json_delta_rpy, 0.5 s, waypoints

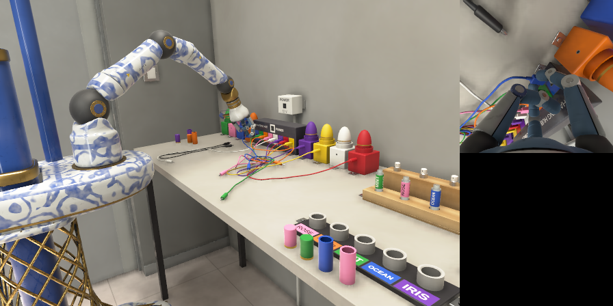R 708 155 51, 39 0 -92, 92 -3 39, 20, tips 0 28 102, 12 1 144, -14 1 144. Base. Camera -63 -1060 360, 47 85 -26, 86 -50 -7

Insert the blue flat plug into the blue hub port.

{"arm": {"position": {"x": 16.5, "y": -0.1, "z": 1.3}, "rotation": {"roll": 0.2, "pitch": 0.5, "yaw": -0.5}, "grip": 0.04, "thumb": {"thumb_x": 0.0, "thumb_y": -0.1, "thumb_z": 0.3}, "index": {"index_x": -21.8, "index_y": -0.6, "index_z": -11.5}, "middle": {"middle_x": 23.0, "middle_y": -2.5, "middle_z": -12.7}}, "base": {"forward": 0.1, "left": 0.0, "turn_left": 0.0}}
